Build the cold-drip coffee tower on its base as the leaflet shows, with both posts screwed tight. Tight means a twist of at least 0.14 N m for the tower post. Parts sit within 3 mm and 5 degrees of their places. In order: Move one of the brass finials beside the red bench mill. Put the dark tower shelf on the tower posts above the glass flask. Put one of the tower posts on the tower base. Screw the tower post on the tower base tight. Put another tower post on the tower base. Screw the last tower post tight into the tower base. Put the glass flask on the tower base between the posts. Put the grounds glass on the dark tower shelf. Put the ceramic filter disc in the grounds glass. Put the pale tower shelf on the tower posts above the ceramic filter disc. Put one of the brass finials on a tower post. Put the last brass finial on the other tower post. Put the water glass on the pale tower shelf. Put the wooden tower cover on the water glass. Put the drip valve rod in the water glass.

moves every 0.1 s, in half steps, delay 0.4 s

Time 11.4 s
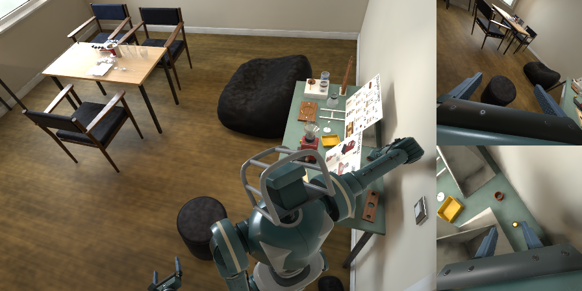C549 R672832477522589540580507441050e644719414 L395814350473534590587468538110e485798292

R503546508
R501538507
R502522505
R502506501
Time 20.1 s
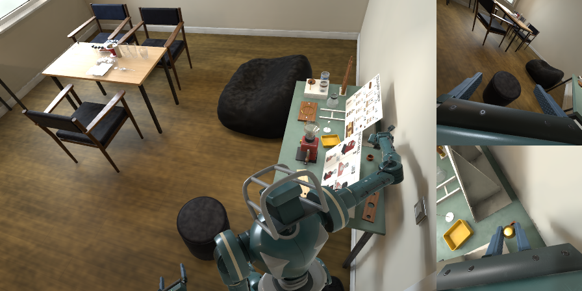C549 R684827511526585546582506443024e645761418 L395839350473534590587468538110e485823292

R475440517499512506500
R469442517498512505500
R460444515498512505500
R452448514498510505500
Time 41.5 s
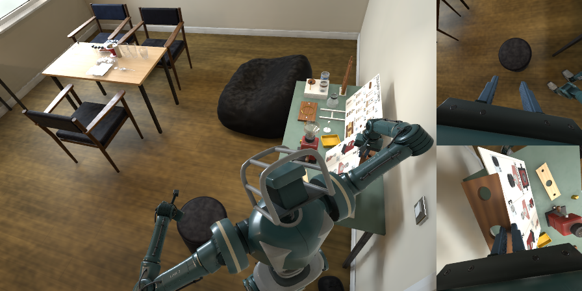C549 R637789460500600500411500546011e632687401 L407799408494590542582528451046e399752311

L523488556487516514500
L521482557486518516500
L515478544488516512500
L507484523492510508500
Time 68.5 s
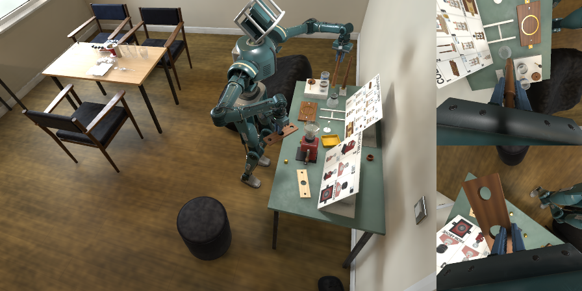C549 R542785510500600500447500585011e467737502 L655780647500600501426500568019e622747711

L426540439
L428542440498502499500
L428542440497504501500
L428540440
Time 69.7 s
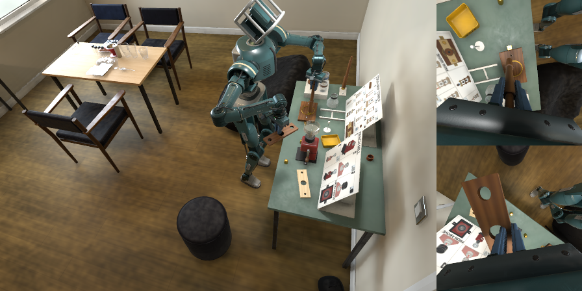C549 R542785510500600500447500585011e467737502 L610804611500600500429500571019e627764682

hold
hold
hold
hold
L497504503
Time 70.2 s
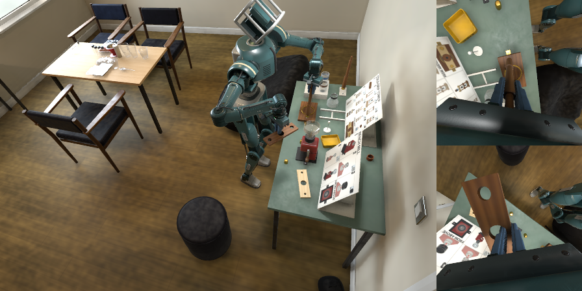C549 R542785510500600500447500585011e467737502 L608806609500600500430500571019e627765680

L494508504
L497512503
L500512500
hold
L500502500
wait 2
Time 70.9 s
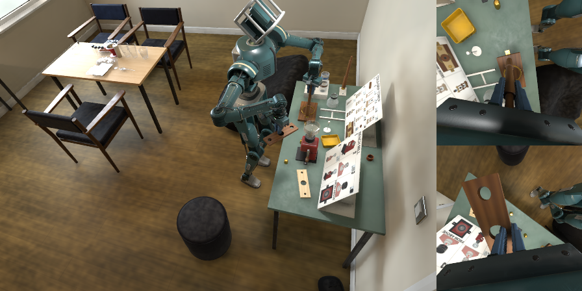C549 R542785510500600500447500585011e467737502 L608808609500600500430500571019e627766681

L500504500
L500506500499500502500
L500504500
L499504502499508502500
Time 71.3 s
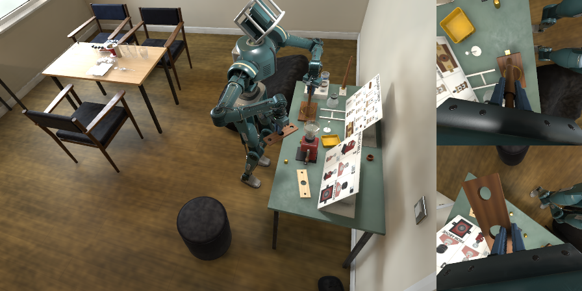C549 R542785510500600500447500585011e467737502 L608809609500600500430500571019e626766681

L499504502499544502500
L499504502500582500500
L499504502500600500500
L499504502500604500500
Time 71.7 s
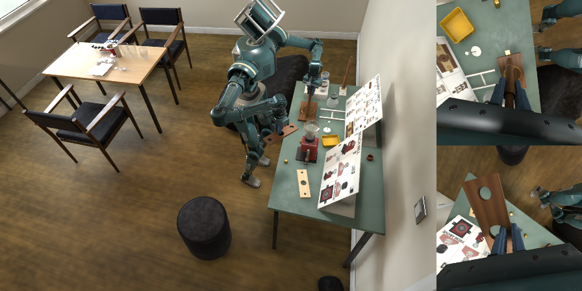C549 R542785510500600500447500585011e467737502 L608809609500600500431500573019e626766681

L499504502500606500500e507480503
L499504502500606500500
L499504502500604500500
L499504502500604500500
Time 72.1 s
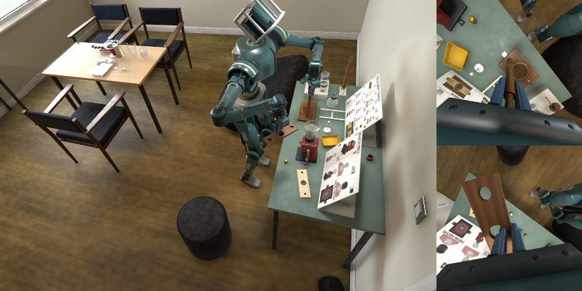C549 R542785510500600500447500585011e467737502 L608810609500600500484500599019e627765682

L499504502500604500500
L499504502500606500500
L499504502500604500500e504482500
L499504502500604500500
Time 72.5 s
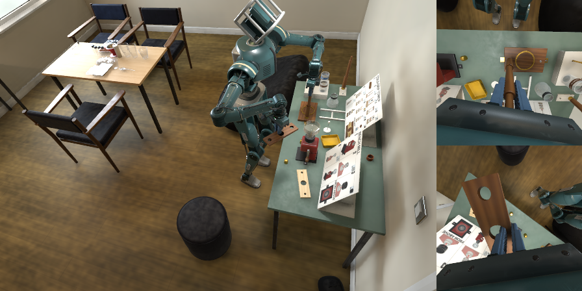C549 R542785510500600500447500585011e467738502 L608810609499600499567501575019e629760682

L501504503501604498500
L501504503501604498500
L501504503500606500500
L501504503500606500500
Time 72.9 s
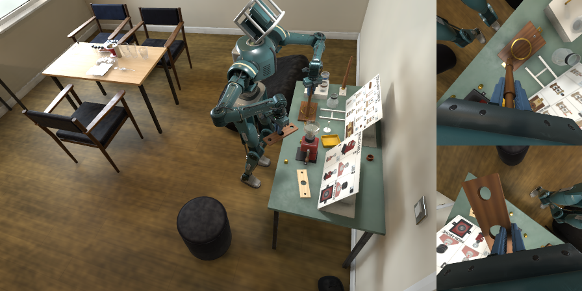C549 R542785510500600500447500585011e467737502 L608810609499600499600501505019e630757682

L501504503501604498500
L501504503501604498500
L501502503501604498500e503484497
L501502503501604498500
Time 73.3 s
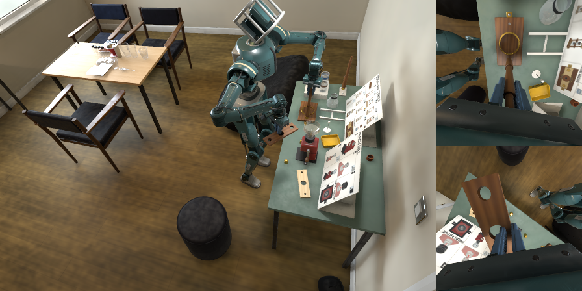C549 R542785510500600500447500585011e467737502 L608810609499600500580501439019e630755681

L502502501501604498500
L502502501500604500500
L502502501500604500500
L502502501500604500500e503484499
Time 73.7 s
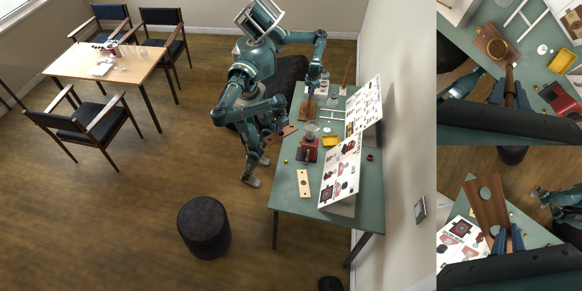C549 R542785510500600500447500585011e467738502 L608810609499600500513500401019e631752681

L502502501500604500500
L502502501500604500500
L502502501500604500500
L500502500500596500500
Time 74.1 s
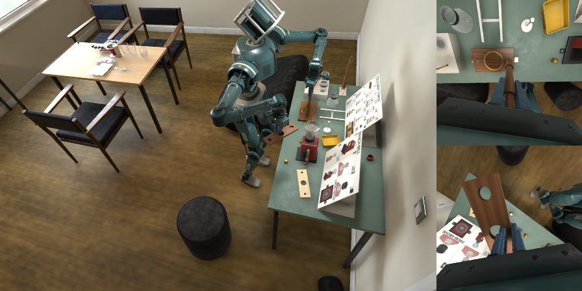C549 R542785510500600500447500585011e467738502 L608810609499600500438499422019e631750681

L500502500500558500500
L500502500500520500500
hold
hold
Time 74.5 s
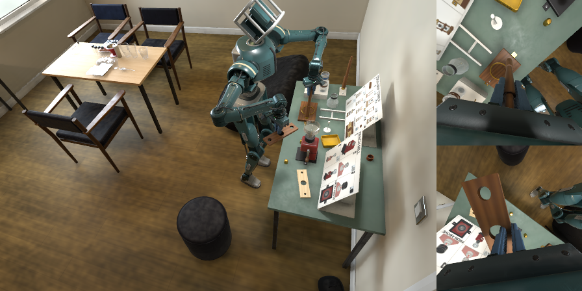C549 R542785510500600500447500585011e467738502 L608810609499600500401499489019e631747681

L500504500500498500511
hold
hold
L500500500
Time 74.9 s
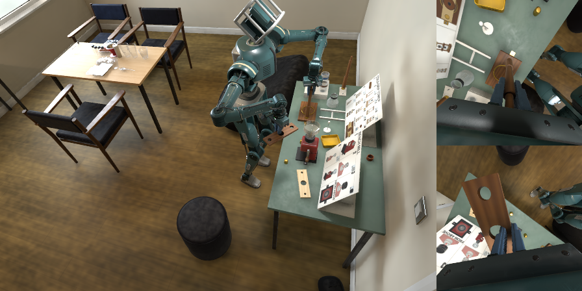C549 R542785510500600500447500585011e467738502 L608810609499600500400499506019e632747681

L500498500500494500500
L500498500500456500500
L500500500500416500500
L500500500500400500500e499506502
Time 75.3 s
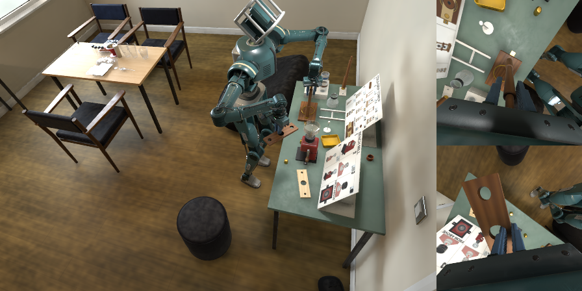C549 R542785510500600500447500585011e467738502 L608810609499600500400499506030e631747681

L500500500500398500500
L500500500500398500500
L500500500500398500500
L500500500500398500500e499506502
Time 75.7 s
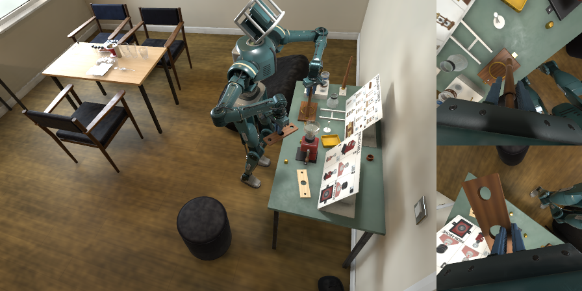C549 R542785510500600500447500585011e467738502 L608810609499600500407499464030e631748681

L500500500500398500500
L500500500500398500500
L500500500500398500500
L500500500500398500500
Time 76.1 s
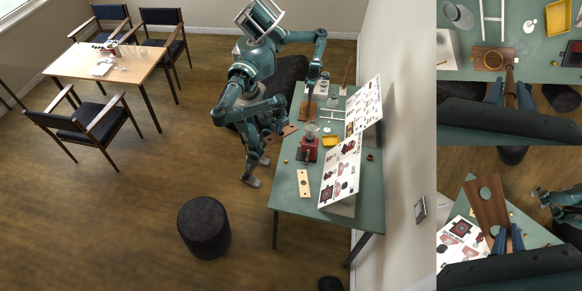C549 R542785510500600500447500585011e467738502 L608810609499600500460499409030e631750681

L500500500500398500500e498506499
L500500500500398500500
L500500500500398500500
L500500500500396500500
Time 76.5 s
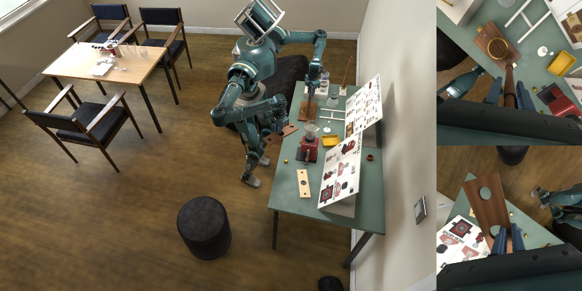C549 R542785510500600500447500585011e467738502 L608810609499600499536500407030e630753682

L500500500500398500500
L500500500500398500500e499508502
L500500500499398502500
L500500500499398502500
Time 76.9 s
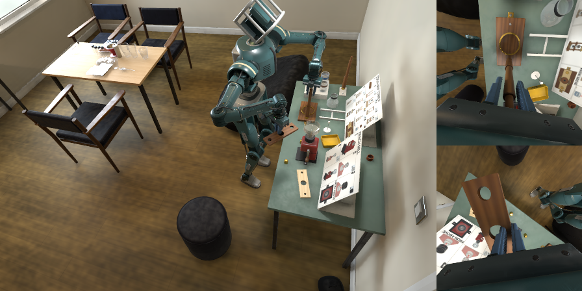C549 R542785510500600500447500585011e467737502 L608810610499600500592500460030e630755682

L499500502500396500500
L500500500500398500500
L500500500500398500500
L500500500500398500500e496510498
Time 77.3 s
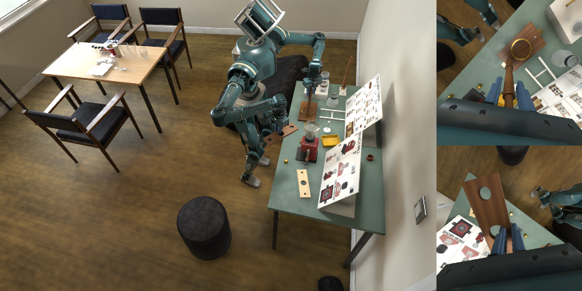C549 R542785510500600500447500585011e467738502 L608810609499600499593501536030e629757682

L498500499500398500500
L500500500500398500500
L500500500500398500500
L500500500500398500500e496512500
